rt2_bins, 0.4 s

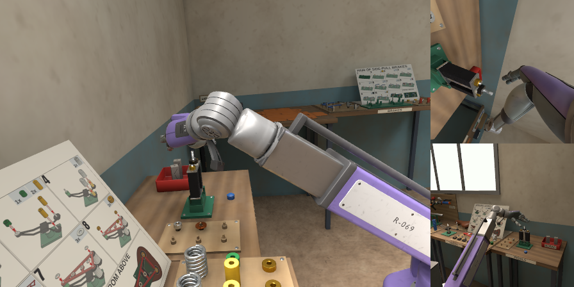R 554 -308 1004, -35 -84 -42, 92 -39 0, 93, tips 15 -10 122, 24 103 119, 6 104 123, -8 31 79, -18 32 70. Base. Camera 632 365 1181, -20 -94 -26, -97 23 -9

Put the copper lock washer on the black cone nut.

0 131 147 122 211 96 129 56 128 139 128 128 117 131 128 115 128 128 128 128 128 128 128 128 128 128
